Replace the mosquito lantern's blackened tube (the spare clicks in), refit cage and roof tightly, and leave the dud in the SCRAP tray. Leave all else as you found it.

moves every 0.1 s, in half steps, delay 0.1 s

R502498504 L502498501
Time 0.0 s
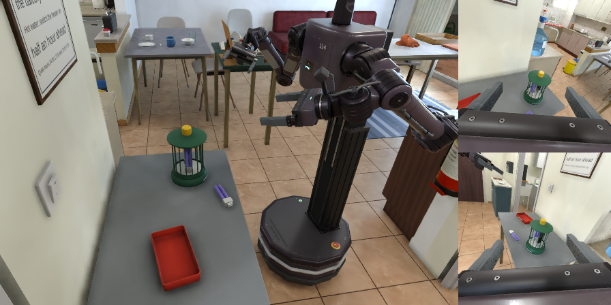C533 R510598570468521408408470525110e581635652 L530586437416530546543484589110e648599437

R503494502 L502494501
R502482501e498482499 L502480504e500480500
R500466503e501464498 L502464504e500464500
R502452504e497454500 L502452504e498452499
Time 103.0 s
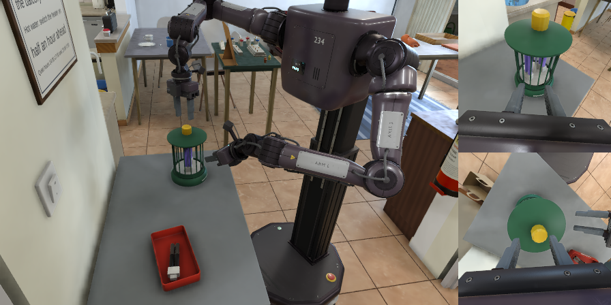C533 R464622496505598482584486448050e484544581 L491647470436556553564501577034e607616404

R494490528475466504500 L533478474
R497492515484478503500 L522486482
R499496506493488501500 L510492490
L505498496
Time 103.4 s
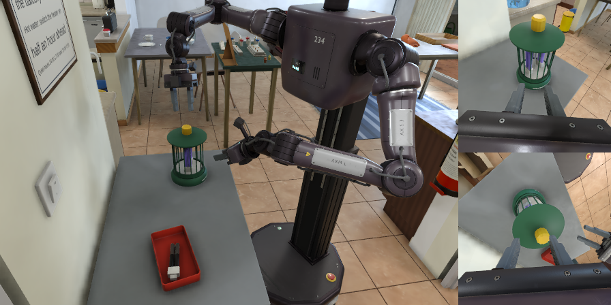C533 R462619502509594467594481472050e490548590 L497643465436556553564501577034e612613401

hold
hold
hold
hold
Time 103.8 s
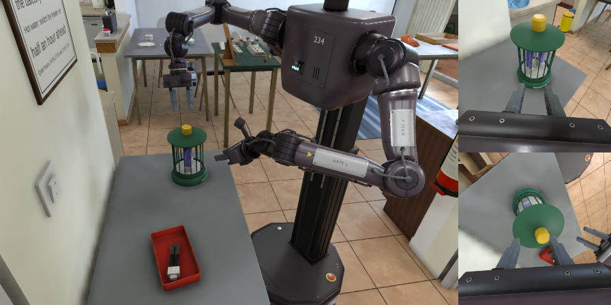C533 R462620502509594467594481472050e490548590 L497643465436556553564501577034e612613401

L503498500
R504498499
hold
hold
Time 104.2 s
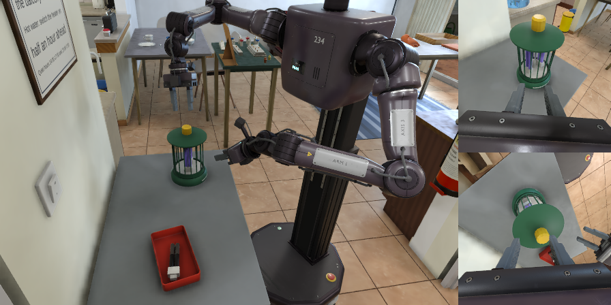C533 R462620502509594467594481472050e490548590 L497643465436556553564501577034e612613401

hold
hold
hold
hold
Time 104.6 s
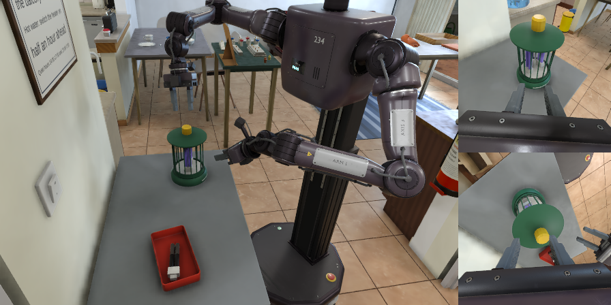C533 R462620502509594467594481472050e490548590 L497643465436556553564501577034e612613401

done
